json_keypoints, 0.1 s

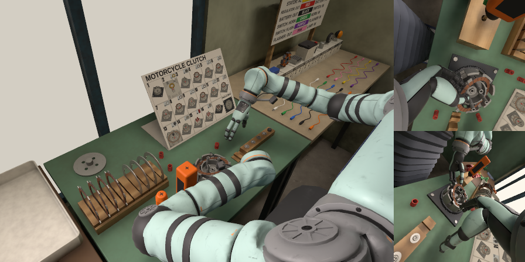R 452 -205 117, 0 0 -100, -9 100 0, 81, tips 12 -10 104, 18 88 104, 4 89 105. L 377 -36 86, 87 -35 -36, 31 -20 93, 14, tips 13 -24 104, 19 -54 105, 6 -48 103. Base. Camera 77 412 709, 52 -56 -65, -70 -72 6
{"right": {"points": [451.3, -205.7, 236.9, 455.9, -255.3, 116.7, 447.2, -155.1, 117.1], "thumb": [12.3, -9.6, 103.5], "index": [17.6, 88.5, 104.2], "middle": [3.5, 88.9, 105.4]}, "left": {"points": [273.6, 5.9, 129.3, 382.7, -39.3, 102.0, 372.2, -32.4, 70.1], "thumb": [12.8, -24.2, 104.4], "index": [19.5, -53.9, 105.5], "middle": [5.5, -48.3, 102.7]}, "base": [0.0, 0.0, 0.000]}

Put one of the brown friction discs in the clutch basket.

{"right": {"points": [451.8, -205.6, 236.8, 456.3, -255.1, 116.7, 447.6, -155.4, 116.9], "thumb": [12.4, -9.5, 103.5], "index": [17.6, 88.6, 104.1], "middle": [3.8, 89.0, 105.7]}, "left": {"points": [268.6, 8.7, 128.7, 378.6, -37.1, 104.1, 366.2, -28.9, 66.6], "thumb": [12.8, -23.9, 104.4], "index": [19.5, -54.1, 105.5], "middle": [4.5, -60.8, 105.7]}}
